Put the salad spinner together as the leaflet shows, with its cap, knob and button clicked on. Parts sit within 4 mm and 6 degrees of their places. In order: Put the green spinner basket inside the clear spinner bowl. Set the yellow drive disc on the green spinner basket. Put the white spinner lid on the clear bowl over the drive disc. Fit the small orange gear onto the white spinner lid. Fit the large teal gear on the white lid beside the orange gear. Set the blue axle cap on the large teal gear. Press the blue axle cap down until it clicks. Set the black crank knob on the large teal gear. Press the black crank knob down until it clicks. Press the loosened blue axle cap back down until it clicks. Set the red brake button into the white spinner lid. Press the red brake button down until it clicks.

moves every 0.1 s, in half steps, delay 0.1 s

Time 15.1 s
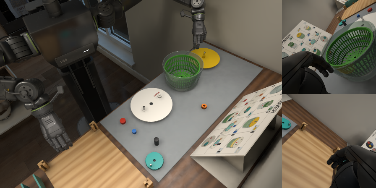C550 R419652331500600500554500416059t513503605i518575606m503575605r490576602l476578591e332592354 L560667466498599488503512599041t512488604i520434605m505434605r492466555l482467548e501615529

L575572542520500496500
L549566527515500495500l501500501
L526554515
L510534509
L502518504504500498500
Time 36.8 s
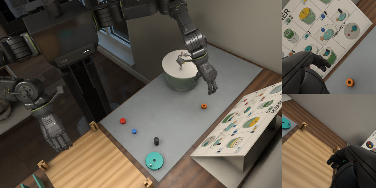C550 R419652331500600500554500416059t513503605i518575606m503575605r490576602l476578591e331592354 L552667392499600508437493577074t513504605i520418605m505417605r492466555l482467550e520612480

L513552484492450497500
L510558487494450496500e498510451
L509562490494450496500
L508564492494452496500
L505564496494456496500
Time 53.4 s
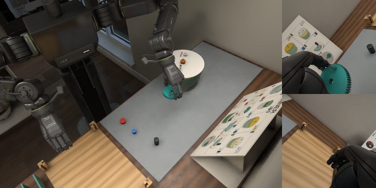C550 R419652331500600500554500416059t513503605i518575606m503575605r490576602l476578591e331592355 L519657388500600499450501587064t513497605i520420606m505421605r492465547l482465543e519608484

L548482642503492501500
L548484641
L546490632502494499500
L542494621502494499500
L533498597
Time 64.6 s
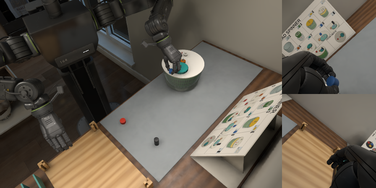C550 R419652331500600500554500416059t513503605i518575606m503575605r490576602l476578591e331592354 L522653414500600499432501573013t513473604i520448605m506448605r491465547l482465543e514616509

L551502563
L530514539502498499500
hold
L505506507
hold
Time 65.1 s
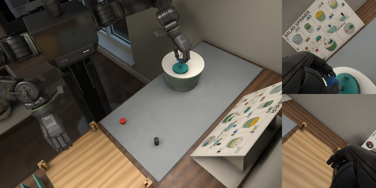C550 R419652331500600500554500416059t513503605i518575606m503575605r490576602l476578591e332592354 L531654424500600500431500573013t513473604i520448605m506448605r491465547l482465543e511622516

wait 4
L496498502
L496498500
hold
hold
hold
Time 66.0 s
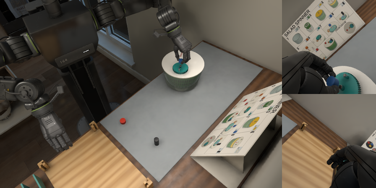C550 R419652331500600500554500416059t513503605i518575606m503575605r490576602l476578591e331592354 L531654424500600500431500572013t513473604i520448605m506448605r491465547l482465543e511621516

L497508503
L498518505
L498528505
L498530505
L497530503
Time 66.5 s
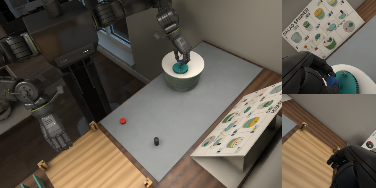C550 R419652331500600500554500416059t513503605i518575606m503575605r490576602l476578591e331592354 L531658424500600500431500572013t513473604i520448605m506448605r491465547l482465543e510622517

L498526501
L498518501
hold
hold
hold
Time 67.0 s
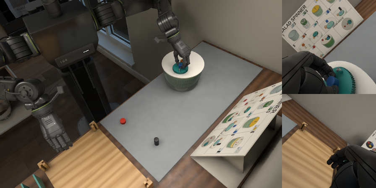C550 R419652331500600500554500416059t513503605i518575606m503575605r490576602l476578591e331592354 L531662424500600500431500572013t513473604i520448605m506448605r491465547l482465543e510623517

hold
L496500502t502490497i499506498m499504498r500499500
L498502501t501497499i500502499m500501499r500499500
Lt500501500i500499500m500499500r500501500
Lt500501500i500499500r500501500
Lt500502500i500498500m500498500
L498496501t500502500i500497500m500497500
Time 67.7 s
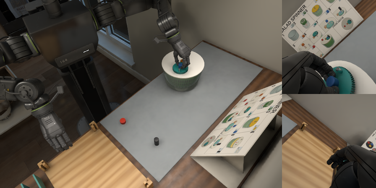C550 R419652331500600500554500416059t513503605i518575606m503575605r490576602l476578591e332592354 L531662424500600500431500572016t513475604i521446605m505447605r491465547l482465543e510623517

L496474502t500506500i500494500m500494500r500500501l500500501
L499454498t500509500i500491500m500491500r500501503
L513456484l501502504
L526476469i499496500r500501506l501503504
L526502469l501502504
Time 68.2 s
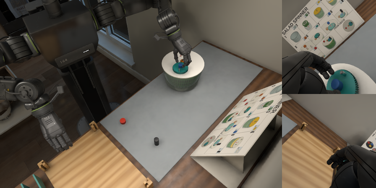C550 R419652331500600500554500416059t513503605i518575606m503575605r490576602l476578591e332592354 L532657424500600500431500572033t513483604i521438605m505438605r491466549l482465544e511622516

L517522479l500500503
L506532493r500500502l500500502
L500532500
L499532503r500500501l500500501
L501528502
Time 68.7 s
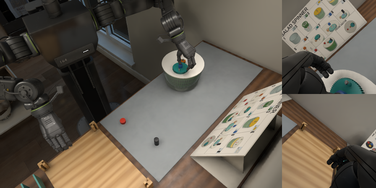C550 R418652332500600500554500416059t513503605i518575606m503575605r490576602l476578591e332592354 L535658420500600500431500572036t512485604i520437605m506437605r491467555l482467549e513619512

L504514500t502499501
L505498502
L505484502t503500502
L503472503
L500474504t502498501
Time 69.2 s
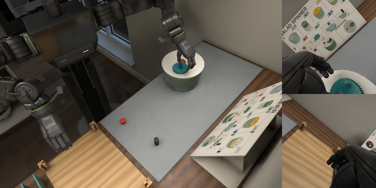C550 R419653331500600500554500416059t513503605i518575606m503575605r490576602l476578591e332592354 L535658419499600501431499572037t513486605i520437605m506437605r491466555l482467550e513619512

L495478504t500499500
hold
hold
hold
hold
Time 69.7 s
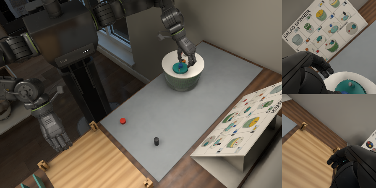C550 R419652331500600500554500416059t513503605i518575606m503575605r490576602l476578591e331592354 L535655420500600500431500572035t513484605i520437605m506437605r491466555l482467550e513619512

L498508501
L498516501
L498524501
L498528501
L498532501
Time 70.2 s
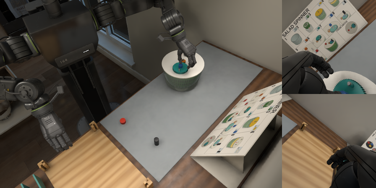C550 R419652331500600500554500416059t513503605i518575606m503575605r490576602l476578591e331592354 L536657420500600500431500572035t513484605i520437605m506437605r491466555l482467550e513619512

L499536503t499500499
L501536502
L503532501
L505516502
L505500502t502502502
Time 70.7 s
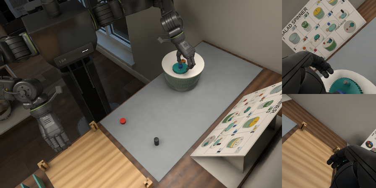C550 R418652332500600500554500416059t513503605i518575606m503575605r490576602l476578591e332592354 L535659419500600500431500573035t511484603i520437605m506437605r491466555l482467550e513619511

L505484502
L503472503t502502502
L500470504
L495476504t500499500
hold
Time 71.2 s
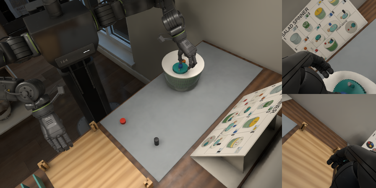C550 R419652331500600500554500416059t513503605i518575606m503575605r490576602l476578591e331592354 L536656419500600500431500572037t513486605i520437605m506437605r491466555l482467550e513619512

hold
hold
hold
L495488493t500503500i500497501m500497501
L488480481t500504500i500496501m500496501
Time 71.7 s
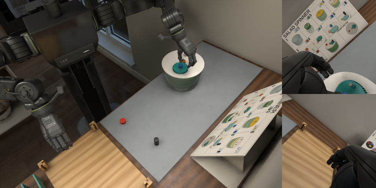C550 R419652331500600500554500416059t513503605i518575606m503575605r490576602l476578591e331592354 L536655419500600500431500572036t513485605i520437605m506437605r491466555l482467550e513619512

L475482456i500497500m500497500
L462494432
L451510406
L442524392
L438534383
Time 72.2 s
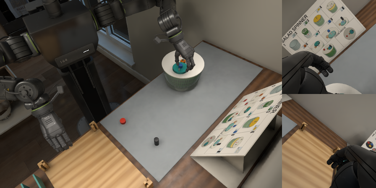C550 R419652331500600500554500416059t513503605i518575606m503575605r490576602l476578591e332592354 L531653410500600500431500572043t513488605i520433605m506433605r491466555l482467550e516614503

L436542382e516466371
L437546384e507472366
L437550384e499480361
L437552385
L437554385
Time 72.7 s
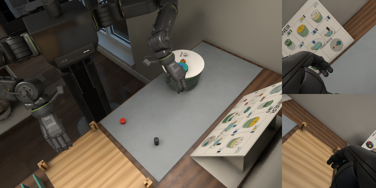C550 R419652331500600500554500416059t513503605i518575606m503575605r490576602l476578591e331592354 L519661387500600501431500572043t513489605i520433605m506433605r491466555l482467550e519608478

L437556385
L440556386
L440558386e457524370
L441560388e449526376
L445558397
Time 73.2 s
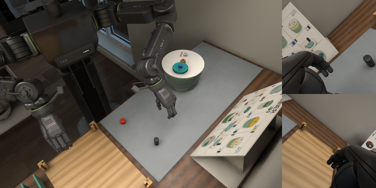C550 R419652331500600500554500416059t513503605i518575606m503575605r490576602l476578591e331592354 L508672363500600501431499572043t513489605i520433605m506433605r491466555l482467550e515610451

L451552408
L463542429
L474532450
L486518473
L493508488
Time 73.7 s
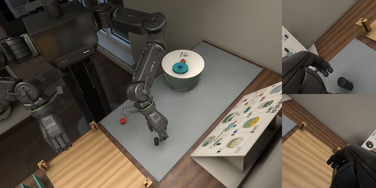C550 R419652331500600500554500416059t513503605i518575606m503575605r490576602l476578591e331592355 L498683345500600501431500572043t513489605i520433605m506433605r491466555l482467550e504616431

hold
hold
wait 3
L502498504
L502498506
hold
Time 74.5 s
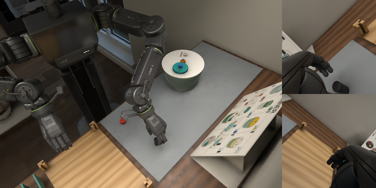C550 R419652331500600500554500416059t513503605i518575606m503575605r490576602l476578591e331593355 L498684344500600500431500572043t513489605i520433605m506433605r491466555l482467550e504617431

L502500504
hold
hold
L502512504t500495500i500505500m500505500
L502524504t500494499i500502500m500502500
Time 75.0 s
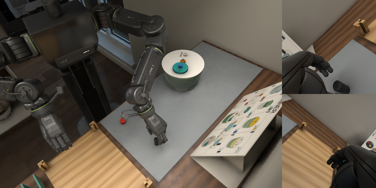C550 R419652331500600500554500416059t513503605i518575606m503575605r490576602l476578591e331593355 L498684344500600500431500572042t513488605i520434605m506434605r491466555l482467550e504617431

L502534504t500497500
L502536504t500498500i500501500m500501500
L500526504t500493499i500504499m500504499r500500499l501500499
L499514503t500499500i500501500m500501500r500500501l501500500
Lt500494499i500503500m500503500r500500499
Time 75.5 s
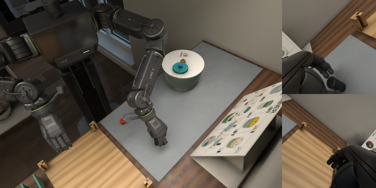C550 R419652331500600500554500416059t513503605i518575606m503575605r490576602l476578591e331593355 L498690344500600500431500572030t513480604i520438605m505438605r491466555l482467549e504621430

Lt500503501i500500501m500500501r500500501l500500501
hold
hold
Lt500497500i500504500m500503500
Lt500491500i500509500m500509500
Lt500494500i500506500m500505500
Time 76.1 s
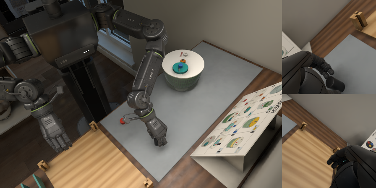C550 R419652331500600500554500416059t513503605i518575606m503575605r490576602l476578591e331593355 L498691344500600500431500572026t513480605i520442606m506441606r491466556l482467550e504621430

Lt500493498i500504499m500503499r500500499l500500499
Lt500498500i500504500m500503500r500499500l501500500
Lt500496500i500505500m500505500
Lt500502500i500501500
Lt500497499i500502499m500501499
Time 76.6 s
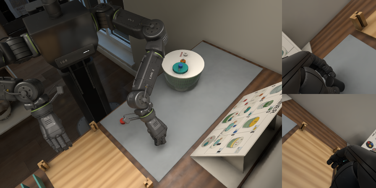C550 R419652331500600500554500416059t513503605i518575606m503575605r490576602l476578591e331593355 L498690344500600500431500572017t513476605i520447606m506447606r492466556l483467550e504621430

Lt501490497i499504498m500502498r500500498l500500499
Lt501485496i499507498m499504498l500500498
L500498504t501489497i499506499m499504499r500500497
L501488508i499506498m500504498l500500498
L505474517t501490497m500505498r500500498l500500498
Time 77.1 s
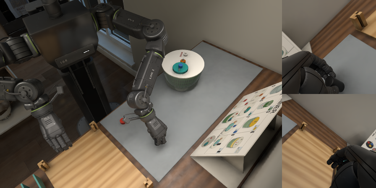C550 R419652331500600500554500416059t513503605i518575606m503575605r490576602l476578591e331593355 L498690344500600500431500572015t513474604i520448606m505447605r492466553l482467548e504621431

L515460539r500500498e523468534
L525448563t501489497r500500498l501500498
L535440585i499506498r500500498
L542432602t502487496i499507498m500505498r500500498l500500498
L546428611t502486496i499508498m500506498r500500498l500500498
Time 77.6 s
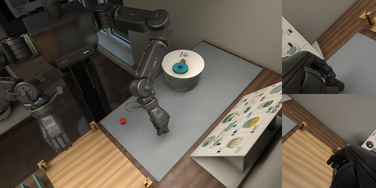C550 R419652331500600500554500416059t513503605i518575606m503575605r490576602l476578591e331593355 L503680356500600500431501572015t512474604i520448605m505447605r492466550l483467545e511614443

L545428615r500500498
L545428615r500499498l500499499e537466626
L546428617
L546430617
L546430617
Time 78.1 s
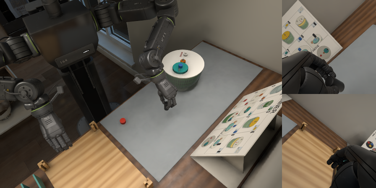C550 R419652331500600500554500416059t513503605i518575606m503575605r490576602l476578591e331592355 L513666379500600499431501572014t513474604i520448605m505447605r492465548l482466544e519608468

L547432619
L547432619
L547434619
L547436619
L545446614
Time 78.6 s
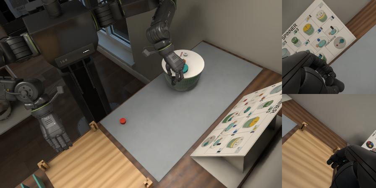C550 R419652331500600500554500416059t513503605i518575606m503575605r490576602l476578591e331592354 L521654399500600499431501572014t513474604i520448605m505447605r492465548l482466544e519609490

L540456603
L531472582
L524486560
L513496536
hold
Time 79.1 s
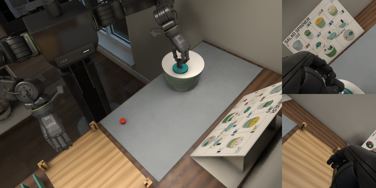C550 R419652332500600500554500416059t513503605i518575606m503575605r490576602l476578591e331592354 L528648417500600500431500573014t513474604i520448605m505447605r492465548l482466544e514616508

hold
hold
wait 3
L496498500
hold
hold
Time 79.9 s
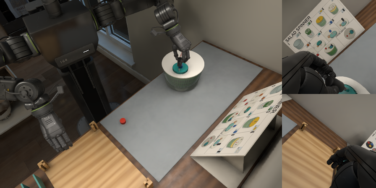C550 R419652331500600500554500416059t513503605i518575606m503575605r490576602l476578591e331592354 L529648418500600500431500572014t513474604i520448605m505447605r492465548l482466544e514617510

hold
hold
L498510501
L499522503
L499530503
L499534503
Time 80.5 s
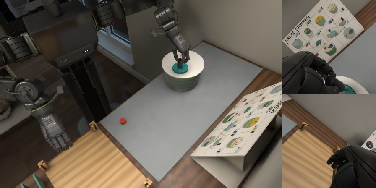C550 R419652331500600500554500416059t513503605i518575606m503575605r490576602l476578591e331592354 L529651418500600500431500572014t513474604i520448605m505447605r492465548l482466544e514617510

L498534501
L498530501
L498520501
L496510502
hold
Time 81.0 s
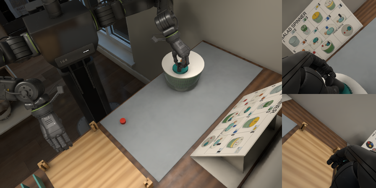C550 R419652331500600500554500416059t513503605i518575606m503575605r490576602l476578591e331592354 L529656418500600500431500572014t513474604i520448605m505447605r492465548l482466544e513618511

hold
hold
L498500501t502489497i499506498m500504498r500499499l500499499
L498502501t501496499i500502499m500502499l500499500
Lt500501500i500499500m500499500r500501500l500501500
Lt500501500i500499500m500499500r500501501l500501501
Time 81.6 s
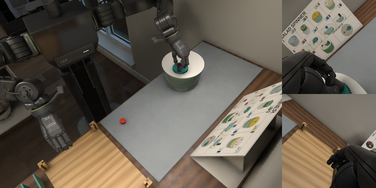C550 R419652331500600500554500416059t513503605i518575606m503575605r490576602l476578591e331592354 L529656418500600500431500572015t513475604i521447605m505447605r492464547l482465543e513619511

Lt500502500i500498500m500498500
L499496503t500502500i500497500m500497500
L499474503t500506500i500493500m500494500r500500501
L502450499t500509500i500490500m500491500r500500503l500500501
L515454485m500493500l501501504
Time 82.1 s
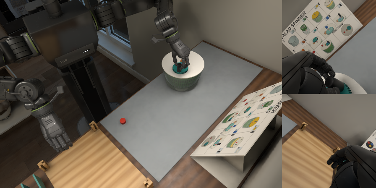C550 R419652331500600500554500416059t513503605i518575606m503575605r490576602l476578591e331592354 L529655418500600500431500572025t513479604i521442606m505441605r492466549l482466544e513618511

L527474471i499496500
L527502471r500500503
L516522482
L505534491r499500503l500500502
L499538498
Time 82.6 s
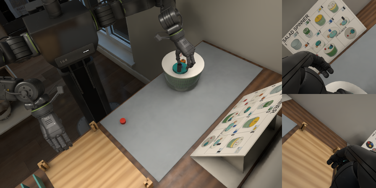C550 R419653331500600500554500416059t513503605i518575606m503575605r490576602l476578591e332592354 L533652413500600500431500572038t513486604i520436606m506436605r492466553l482467548e515616506

L498538501r500500502
L502530499t500498501l500500501
L505504502e497498503
L510480509e495492509
L516478528t502502501
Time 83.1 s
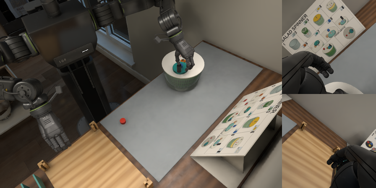C550 R418652331500600500554500416059t513503605i518575606m503575605r490576602l476578591e332592354 L532653413499600501431499572036t511484604i520436606m506436605r492466555l482467550e516616505

L518486547t501501501
L511512545t500501500
L503538532
L501550513t500500499
L501548502
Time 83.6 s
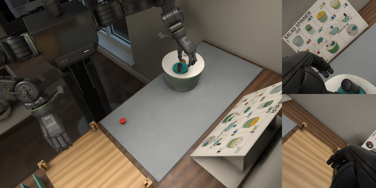C550 R419652332500600500554500416059t513503605i518575606m503575605r490576602l476578591e331592355 L535654420500600500431500572038t513486605i520436606m506436605r492466555l482467550e513619512

L500544500
L496538502
L497538503
L502534504t501499501
L507518501t502501502
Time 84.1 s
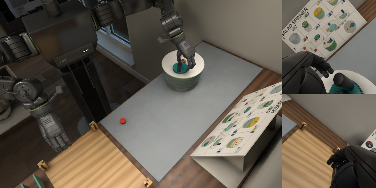C550 R418652332500600500554500416059t513503605i518575606m503575605r490576602l476578591e332592354 L535659419500600500431500573036t511484603i520436606m506436605r492466555l482467550e513619512

L507502501t503502503
L507484501t503503503
L503472503t503502502
L499472503
Lt500499500
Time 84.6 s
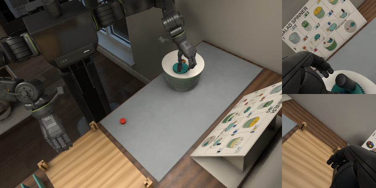C550 R419653331500600500554500416059t513503605i518575606m503575605r490576602l476578591e332592354 L536657419499600501431499572038t514486605i520436606m506436605r492466555l482467550e513619512

L494486502t499499499
hold
hold
hold
L496486500t500503500i500497500m500497500
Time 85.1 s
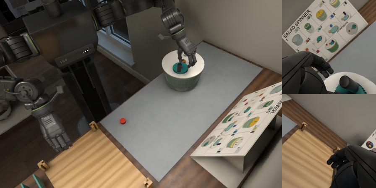C550 R419652331500600500554500416059t513503605i518575606m503575605r490576602l476578591e331592354 L536655419500600500431500572037t513485605i520436606m506436605r492466555l482467550e513619512

L487472495t500507500i500493500m500494500
L464466483m500494500
L439468465
L415488450i500499500
L398506440e521460432
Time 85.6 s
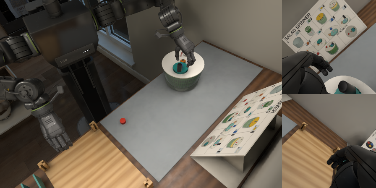C550 R419652332500600500554500416059t513503605i518575606m503575605r490576602l476578591e332592354 L530650416500600500431500572050t513492605i520429606m506430605r492466555l482467550e515616507

L389526435
L385538434
L385548436
L387554435e514466385
L388558437e504458374
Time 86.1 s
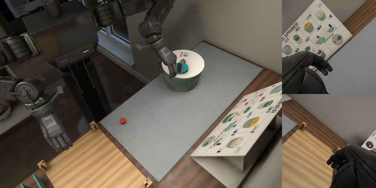C550 R419652331500600500554500416059t513503605i518575606m503575605r490576602l476578591e332592354 L511655404501600500431500572050t513492605i520429606m506429605r492466555l482467550e518610494

L390562436e494458361
L391562438e486458356
L393564439e471466347
L393566439e459472344
L393568439e449484346
